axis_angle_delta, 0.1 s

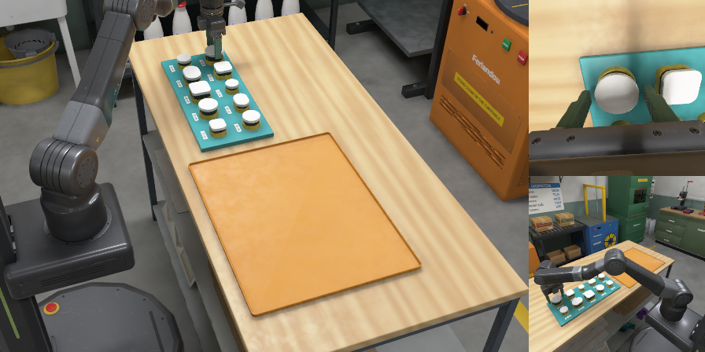R 581 514 881, 0 0 -100, 0 -100 0, 72. Base. Camera 69 -1273 2015, 27 69 -67, 94 -35 1

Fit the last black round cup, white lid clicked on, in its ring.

position: 0.0 0.0 0.6; rotation: 0.70 -0.71 -0.06 0.2
base: 0.0 0.0 0.0
